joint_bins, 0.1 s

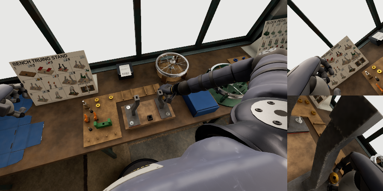R joints 62 66 -115 98 4 -18 82, 450 -341 69, 0 0 -100, 95 31 0, 18, tips 14 26 124, 15 72 125, 7 45 63, -10 43 56, -22 41 51. L joints 84 74 -89 130 47 -53 55, 501 239 379, 20 -6 -98, -95 25 -21, 21, tips 17 -22 106, 17 -72 108, 6 -43 74, -10 -40 66, -21 -39 60. Torso joints 824. Base. Head -27 57. Camera 113 -32 772, 49 -25 -84, -45 -89 0

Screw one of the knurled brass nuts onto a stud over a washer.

128 128 128 128 128 128 128 61 128 128 128 129 127 128 128 128 129 128 128 129 128 128 128 128 128 128 128 128 128 128 54 128 128 128 128 128 128 128 128 128 128 128 128 128 128 128 128 128 128 128 128 128
